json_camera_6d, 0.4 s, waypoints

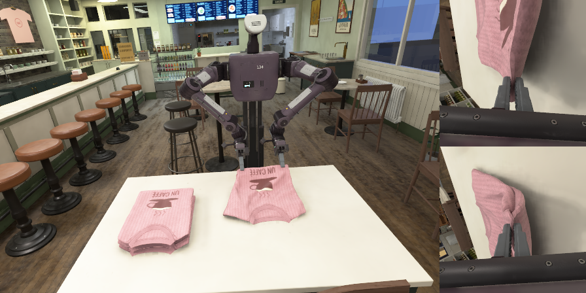R 117 117 1308, 6 92 -38, 8 38 92, 4. L 327 100 1299, 5 92 -38, 8 38 92, 7. Base. Camera 752, -7 -91 -42
{"right": {"position": [0.117, 0.117, 1.308], "rotation": [-0.995, 0.081, 0.050, 0.077, 0.379, 0.922], "gripper": 0.004}, "left": {"position": [0.327, 0.100, 1.299], "rotation": [-0.995, 0.078, 0.054, 0.080, 0.379, 0.922], "gripper": 0.007}, "base": [0.000, 0.000, 0.000]}

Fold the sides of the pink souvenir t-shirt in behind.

{"right": {"position": [0.122, 0.127, 1.348], "rotation": [-0.998, 0.066, 0.018, 0.045, 0.427, 0.903], "gripper": 0.002}, "left": {"position": [0.332, 0.112, 1.346], "rotation": [-0.997, 0.070, 0.022, 0.050, 0.417, 0.907], "gripper": 0.008}, "base": [0.000, 0.000, 0.000]}
